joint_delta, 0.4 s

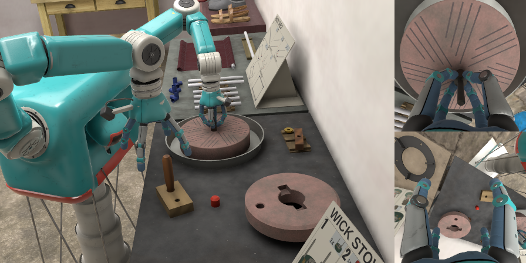R joints 144 71 -117 117 -47 78 147, 354 -222 312, 0 0 -100, 0 100 0, 126, tips 0 -73 123, 72 0 123, 0 72 123, -72 0 123. L joints 81 91 -89 138 -92 69 -19, 312 328 84, 0 -1 -100, 13 -99 1, 14, tips 0 15 122, 14 0 122, 0 -13 122, -14 0 122. Torso joints 398. Base. Camera 727 -970 785, -30 83 -47, 95 30 -8

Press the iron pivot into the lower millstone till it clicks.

R500498501497501501499500 L493496496497495496501486t500473480i462500467m500536469r538500467 T499 B500500500
